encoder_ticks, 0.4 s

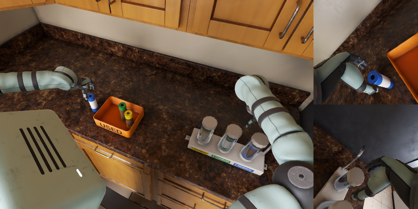R joints 114 62 -106 76 136 -131 172, 555 -382 214, 0 1 -100, -11 -99 -1, 69, tips 13 -2 104, 17 80 105, 3 80 105. L joints 70 96 -67 122 84 -74 92, 477 356 129, 0 0 -100, -96 -29 0, 57, tips 12 -4 104, 17 -74 105, 3 -74 105. Torso joints 274. Base. Camera 78 -210 777, 57 29 -77, 46 -89 1
3344,2756,839,2912,3591,561,4007,69,13,-2,104,17,80,105,3,80,105,2845,3145,1289,3433,2998,1207,3092,57,12,-4,104,17,-74,105,3,-74,105,274,0,0,2048

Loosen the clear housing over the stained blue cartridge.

3400,2657,590,2766,3745,650,4036,70,13,-2,104,17,80,105,3,80,105,2843,3145,1288,3433,2996,1209,3092,57,12,-5,104,17,-73,105,3,-74,105,274,0,0,2048
